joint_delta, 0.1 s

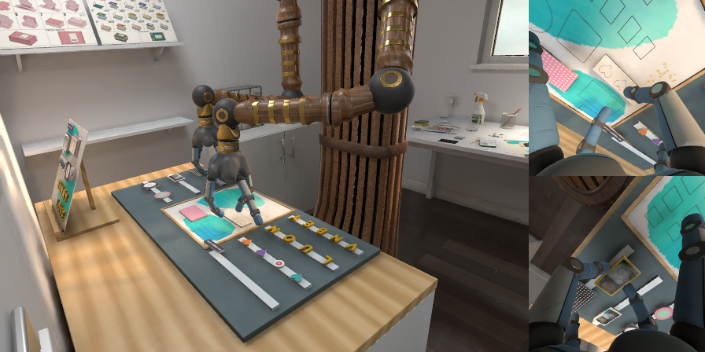R joints 32 -6 -30 111 -3 -105 -3, 491 -232 71, 0 0 -100, 100 0 0, 43, tips 0 -32 179, 135 0 167, 0 30 179, -134 0 167. L joints 43 41 -97 93 36 -85 55, 612 91 61, 9 0 -100, -100 0 -9, 40, tips 0 30 179, 146 0 158, 0 -29 179, -145 0 158. Torso joints 614. Base. Camera 1046 874 505, -55 -75 -36, -79 60 -6

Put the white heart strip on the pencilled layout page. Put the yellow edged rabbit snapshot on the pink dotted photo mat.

R482538471473519492553485t500502499i501500499m500497499r500500500 L574511461556518476489497t500499500i500500499m500501500r500500499 B500500500
